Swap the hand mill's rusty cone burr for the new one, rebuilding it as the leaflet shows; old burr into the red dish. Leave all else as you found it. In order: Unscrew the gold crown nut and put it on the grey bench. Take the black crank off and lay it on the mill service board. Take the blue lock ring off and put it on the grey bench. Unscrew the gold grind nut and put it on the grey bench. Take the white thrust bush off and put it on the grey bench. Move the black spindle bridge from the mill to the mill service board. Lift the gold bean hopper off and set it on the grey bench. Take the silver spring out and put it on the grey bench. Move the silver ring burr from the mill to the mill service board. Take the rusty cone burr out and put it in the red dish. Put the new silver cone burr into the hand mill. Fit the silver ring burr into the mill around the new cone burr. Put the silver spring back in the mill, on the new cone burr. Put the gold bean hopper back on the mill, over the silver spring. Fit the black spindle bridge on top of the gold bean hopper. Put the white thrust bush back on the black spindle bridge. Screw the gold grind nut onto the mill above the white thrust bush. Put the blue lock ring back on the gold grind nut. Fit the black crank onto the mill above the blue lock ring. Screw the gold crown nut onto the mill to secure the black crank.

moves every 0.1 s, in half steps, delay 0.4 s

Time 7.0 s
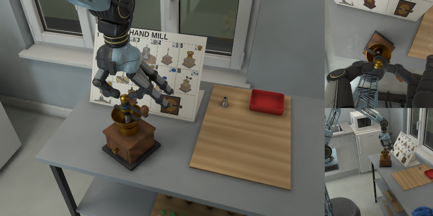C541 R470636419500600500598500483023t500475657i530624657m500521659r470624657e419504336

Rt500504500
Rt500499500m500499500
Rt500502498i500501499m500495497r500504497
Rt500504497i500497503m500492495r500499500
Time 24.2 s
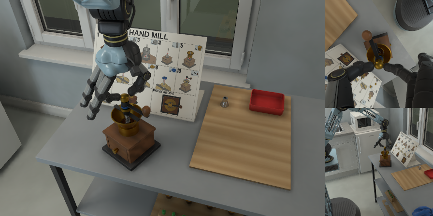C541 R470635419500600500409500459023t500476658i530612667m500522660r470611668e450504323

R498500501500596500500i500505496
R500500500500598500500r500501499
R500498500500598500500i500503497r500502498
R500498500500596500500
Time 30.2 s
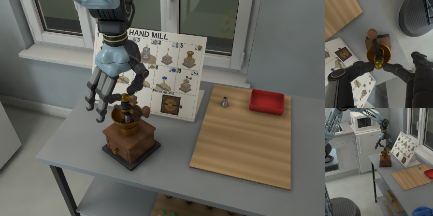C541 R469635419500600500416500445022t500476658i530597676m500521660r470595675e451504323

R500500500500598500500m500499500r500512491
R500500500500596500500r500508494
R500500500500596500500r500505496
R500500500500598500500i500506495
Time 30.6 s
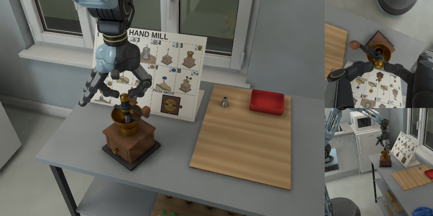C541 R469635419500600500401500511023t500475658i530613666m500522660r470614665e446503325

R500498500500598500500
R498500501500598500500i500504497r500503497
R500500500500596500500i500505496
R501500502500596500500i500505496
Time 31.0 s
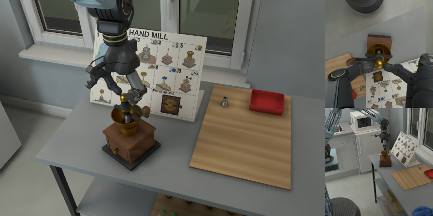C541 R469635419500600500430500571022t500476658i530615665m500521660r470624658e440502327

R501500502500596500500i500505495
R500500500500598500500i500504496
R500500500501598502500i500504496
R502500499500598500500i500503497
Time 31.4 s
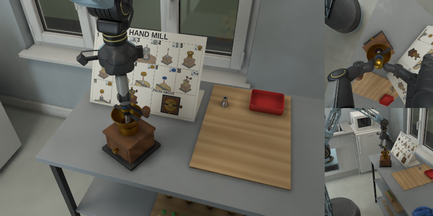C541 R469635419500600500490500600022t500476658i530620661m500521660r470622660e435502329

R502500499500596500500e467502514
R500500500500596500500
R500498500500596500500t500501500i500505495m500499500r500503497
R502500499500598500500t500505500m500495500
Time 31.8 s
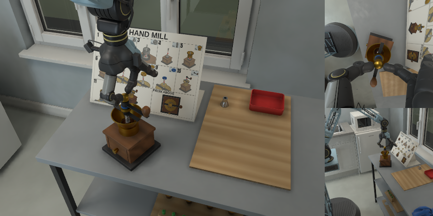C541 R469635420500600500556500583022t500476658i530621661m500521660r470622659e430503331

R502500499500598500500
R499500498500574500500t500500499i500505495m500495499r500503497
R500500500500536500500t500501498m500498498
Rt500503497i500503497m500494496r500501499
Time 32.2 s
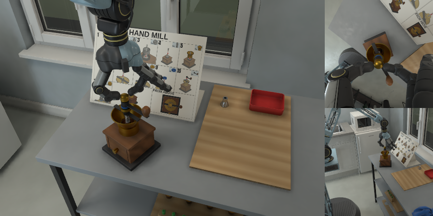C541 R470635419500600500595500530021t500476658i530619662m500521660r470622660e424503333

Rt500506497i500499501m500491495r500497502
Ri500495504m500490495r500494505
R500500500500490500500i500494505r500493505
R500500500500458500500t500506497i500493505r500495504
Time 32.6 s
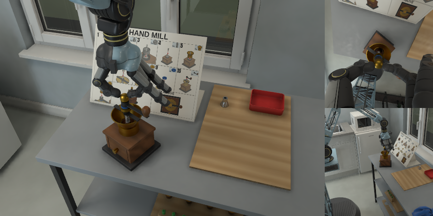C541 R470635419500600500599500488018t500477658i530619662m500519660r470621660e420504335

R500500500500422500500i500494504m500489495r500496503
R500500500500404500500r500494504
R500500500500402500500r500497502
R500500500500404500500
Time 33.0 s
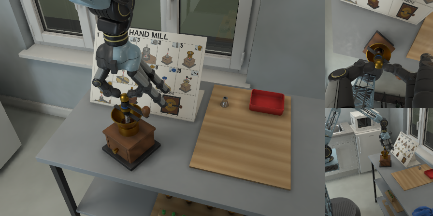C541 R470635419500600500600500493018t500478658i530614666m500519660r470612667e420504335

R500500500500404500500i500503498r500499501
R499500498502404499500
R499500498500404500500
R499500498500404500500r500501499
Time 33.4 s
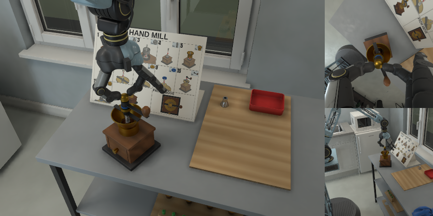C541 R470635419500600500584500554018t500478658i530604673m500519660r470607671e425503333

R500500500500404500500
R499500498500404500500
R500500500500406500500m500489494r500497502
R499500498500406500500
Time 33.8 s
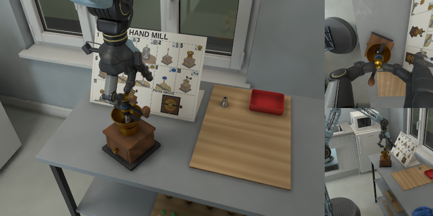C541 R469635419500600500531500595018t500478658i530604673m500519660r470607671e430502330

R499500498500404500500
R500500497500404500500
R502500499500404500500r500500499
R502500499500404500500
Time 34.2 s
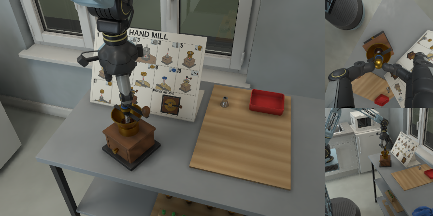C541 R469635419500600500466500594018t500478658i530604673m500519660r470607671e436502328

R502500499500404500500r500499500
R502500499500406500500r500495503
R502500499500406500500r500493503
R502500499500404500500
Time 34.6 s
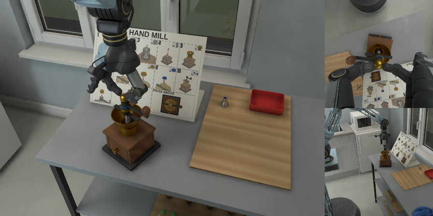C541 R469635419500600500415500552017t500478658i530604673m500519660r470604673e441502326

R502500499500404500500e522504492
R502500499500404500500r500497501
R502500499500402500500
R502500499500402500500
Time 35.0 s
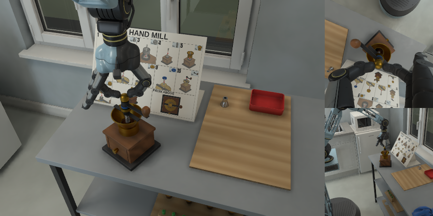C541 R469635419500600500401500488017t500478658i530604673m500519660r470598675e446503325

R502500499500400500500
R500500500500408500500
R500500500500442500500
hold
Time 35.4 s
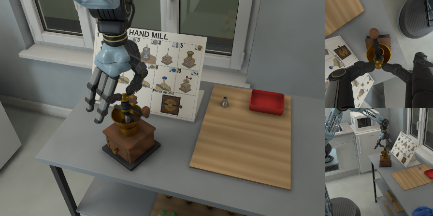C541 R470635419500600500431500428017t500478658i530604673m500518660r470595676e452504323

R498500501
hold
hold
hold
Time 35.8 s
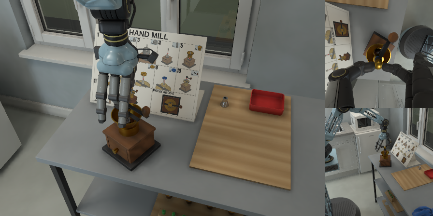C541 R470635419500600500476500403016t500478658i530604673m500518660r470595676e457505321

R500498500
Re512502495
hold
R500496500e519506492
R498494501e516504492
R500492500e516504492
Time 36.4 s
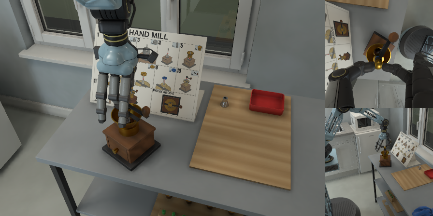C541 R470635419500600500475500403016t500478658i530604673m500518660r470595676e458505321

R500490500e514502491
R500484500e509500489
R502476499
R492468496500510500500
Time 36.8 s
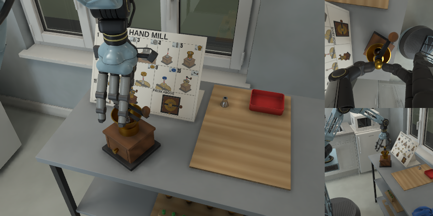C541 R470634419500600500475500403016t500478658i530604673m500518660r470595676e461506320

R478464492500524500500
R454472486500544500500
R430492478500560500500
R416518474500570500500
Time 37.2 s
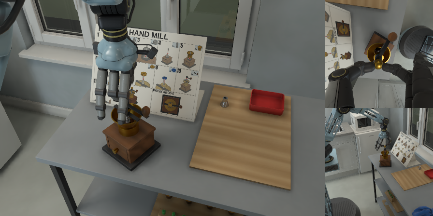C541 R470631419500600500475500403016t500478658i530604673m500518660r470595676e462506318

R413540474500574500500
R423560476498576501500
R431572480498576501500
R441582482501576502500
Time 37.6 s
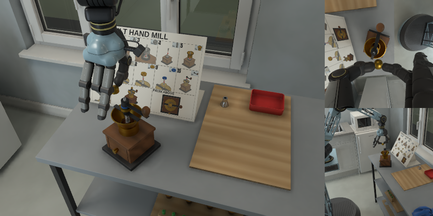C541 R462627416500600500450500414016t500478658i530604673m500518660r470595676e454502315

R449588483501576502500
R459594485500578500500
R468598490500578500500
R474602493500578500500
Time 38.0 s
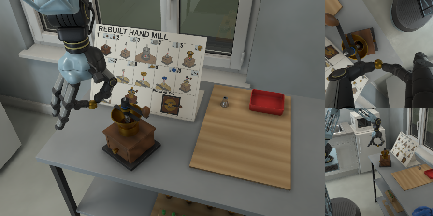C541 R446637412500600500413500450016t500478658i530604673m500518660r470595676e445500318

R481600493501576502500
R486596496501572502500
R492590496500566500500
R496574498500554500500
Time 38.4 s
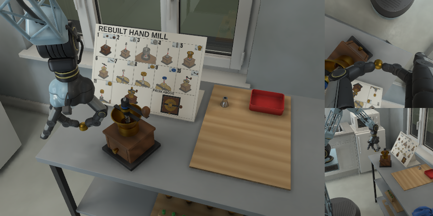C541 R437656409500600500400500502016t500478658i530604673m500518660r470595676e440504329

R499556498502542499500
R502538499503526500500
R499530498504512502500
R500522500504502505500
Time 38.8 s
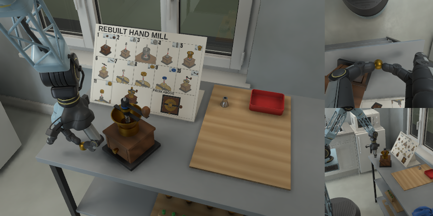C541 R434676408500600499414500551016t500478658i530604673m500518660r470595676e436511343

R502516499
R502510499
R500510500
R500508500
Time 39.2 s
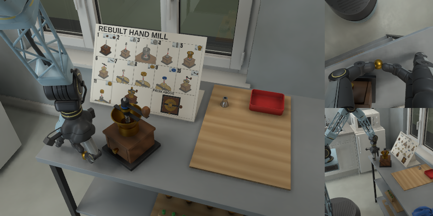C541 R433685408499600501427499568016t500478658i530604673m500518660r470595676e434516349

hold
R500504500500500500500
hold
R500504500
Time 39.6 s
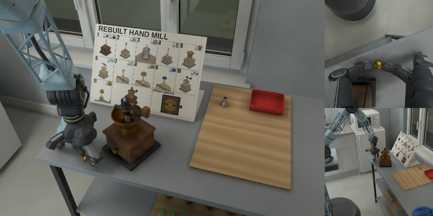C541 R433688408498600502426497568016t500478658i530604673m500518660r470595676e436517351

Rt500504499i500503498m500493497
Rt500501499i500501500m500498499
R500502500t500499500m500501500
hold
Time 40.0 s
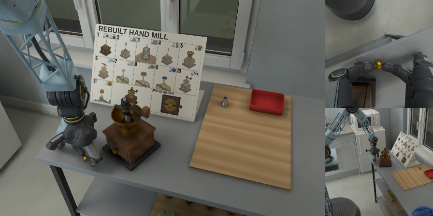C541 R434688408498600502426497568016t500478658i530604673m500518660r470595676e436517350

Rt500498500i500500501
Rt500498500i500498501m500502500
Rt500496500i500499501m500504500r500502499
Rt500496500i500499501m500505500r500503499
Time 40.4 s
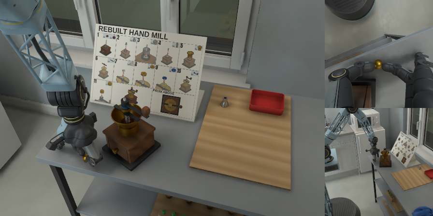C541 R434688408497600502426496568017t500478658i530604673m500518660r470595676e436517350

R500500500i500500501
R500490500497500497500i500502499r500502499
R500476500495500494500t500502500m500498500
R498460501i500504497m500498500r500503498
R501446502i500509494m500499500r500514492
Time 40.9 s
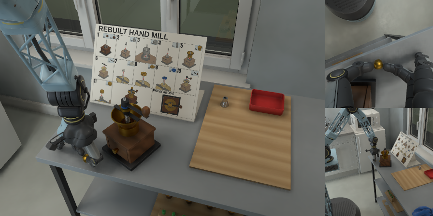C541 R434688408497600502426496568024t500474658i530604673m500522660r470596675e437518350

R508428501i500513490r500516490
R514410504i500515489r500515490
R522398508500498500500r500512492
R532396510i500509492
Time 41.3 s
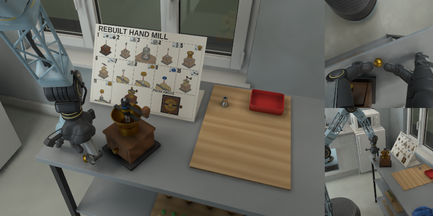C541 R433684408500600500426500568024t500474658i530605672m500522660r470598674e434515349

R543400514i500507493r500506496
R551406515i500505496r500505496
R561412520498498501500
R568416522i500505496
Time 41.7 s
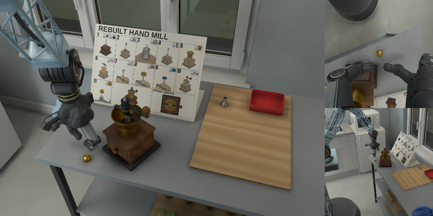C541 R436667409500600501426500567023t500475658i530618663m500522660r470616663e433507337

R576422525
R579430526
R577444524i500501499
R570458522499498498500i500502498
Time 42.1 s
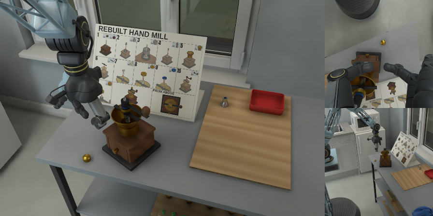C541 R445648412500600501425499567023t500475658i530622659m500522660r470623658e435501326

R555472516
R539482512
R521496506
R508508504
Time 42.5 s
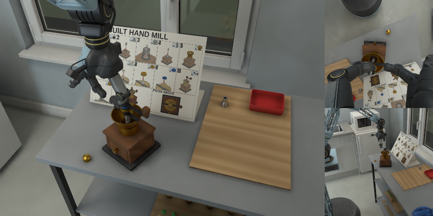C541 R460634416499600500425499566023t500475658i530623659m500522660r470624657e439500322

R500514500
R500510500
hold
R500502500
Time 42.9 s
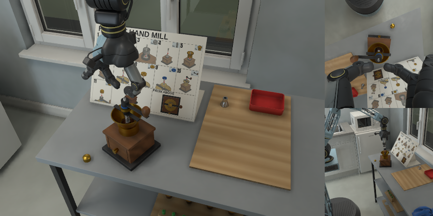C541 R469630419500600500424500565023t500475658i530623659m500522660r470624657e442501323

hold
hold
hold
R500506500501500502500
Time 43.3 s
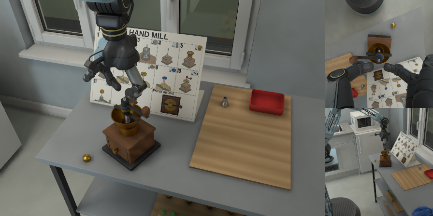C541 R469632419500600500424500565023t500475658i530623659m500522660r470624657e442502324

R500512500504500505500
R502524499506498508500
R502530499508498509500
R502530499508498509500
R502522499506498508500t500502500i500502498m500498500
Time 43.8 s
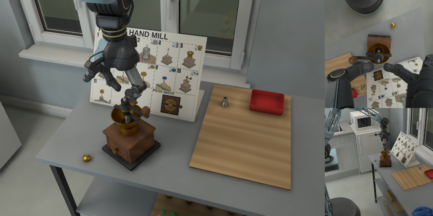C541 R469632419500600500424499565023t500475658i530623659m500522660r470624657e442502324

R500512500t500501500m500499500
R500508500t500502499i500501499m500497499r500499501
Rt500501500i500503497m500499500r500501499
Rt500500499i500503497
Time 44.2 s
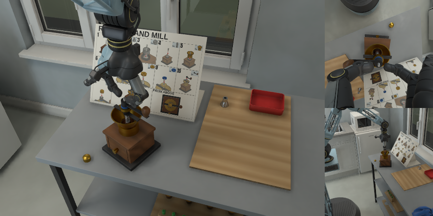C541 R469638419494600505424492564023t500475658i530623659m500522660r470624657e446503324

Rt500502499i500502498m500497499r500498502
Rt500501500i500503497m500499500r500500499
Rt500504501m500496501
Rt500504501m500496501
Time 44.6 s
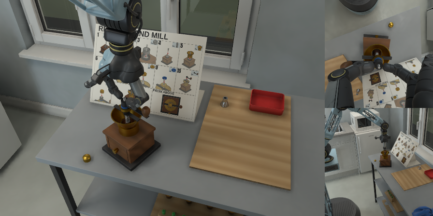C541 R469640419493600506424490564020t500477658i530622660m500520660r470624657e447503324

Rt500504500m500501500r500503497
Rt500501499i500503497m500497498r500504497
Rt500503497i500499500m500493495r500501499
Rt500504497i500496503m500489495r500496503
Ri500494505r500492506
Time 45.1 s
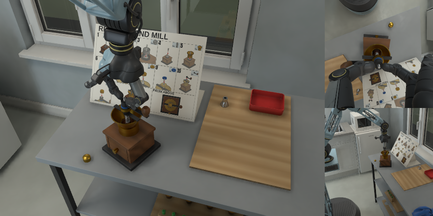C541 R469639419493600506424490564016t500479658i530621660m500518661r470620661e447503324

Rt500506497i500495504r500492506
Ri500496503r500492506
Rr500492505
Ri500497502r500492505
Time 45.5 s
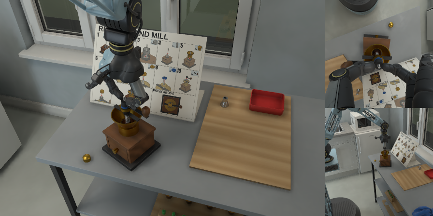C541 R469639419493600506424490564016t500479658i530616664m500518660r470620661e447503324

Rr500492505
Rr500492505
Ri500499500r500492504
R500498500
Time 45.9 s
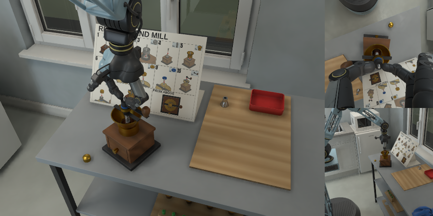C541 R469639419493600506424490564016t500479658i530610669m500518660r470610668e447503324

Ri500498501
R500496500i500494503r500497501
hold
R500492500
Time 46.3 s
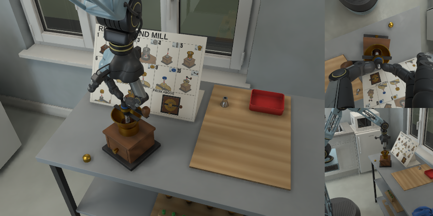C541 R469639419493600506424490564016t500479658i530608670m500518660r470601674e447503324

R500488500i500495503r500499501
R502478499i500495502
R502470499
R499462498
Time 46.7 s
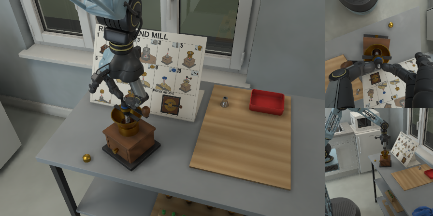C541 R469639419492600506424490564016t500479658i530603673m500518660r470596676e447503324

R499460498i500498501r500499500
R513464500500504500500
R537474500499510498500
R567492502499516498500
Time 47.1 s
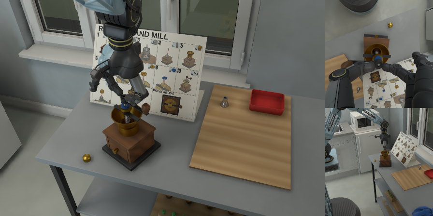C541 R469635419493600506424490564016t500478658i530597675m500518660r470595676e446502322

R592512504497522500500e526518522
R606530502497524500500
R610540504499526498500
R608544504500526497500
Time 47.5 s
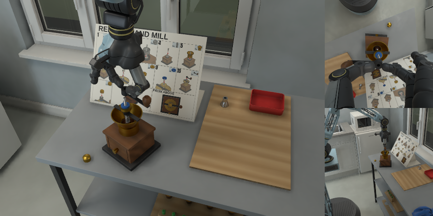C541 R472628419493600507426490566016t500478658i530595676m500518660r470594677e445501320

R606546502500526497500
R605552504499526498500
R603556502499528498500
R599558503499526498500
